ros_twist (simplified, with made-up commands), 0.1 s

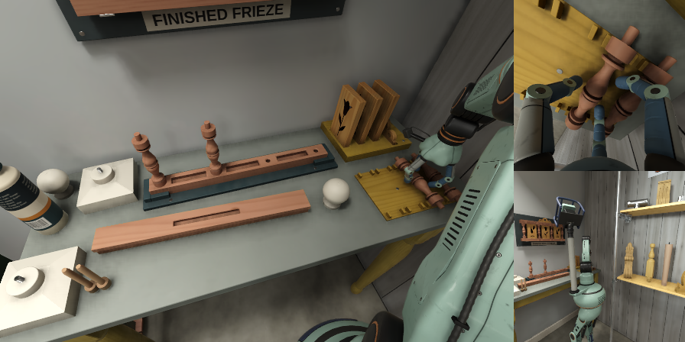R 349 -407 5, 1 0 -100, -2 -100 0, 57, tips 0 -37 147, 31 18 147, -32 18 147. Base. Head -17 49. Camera 44 188 560, 63 -19 -75, -29 -96 0

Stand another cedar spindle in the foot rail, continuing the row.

twist: {linear: {x: 0.000, y: 0.000, z: 0.000}, angular: {x: 0.00, y: 0.00, z: 0.00}}
gripper: {position: 0.055}
thumb: {thumb_x: 0.000, thumb_y: 0.038, thumb_z: -0.002}
index: {index_x: -0.028, index_y: -0.016, index_z: -0.004}
middle: {middle_x: 0.032, middle_y: -0.016, middle_z: -0.002}
cmd_vel: {linear: {x: 0.000, y: 0.000}, angular: {z: 0.00}}
head: {pan: 0.00, tilt: 0.00}
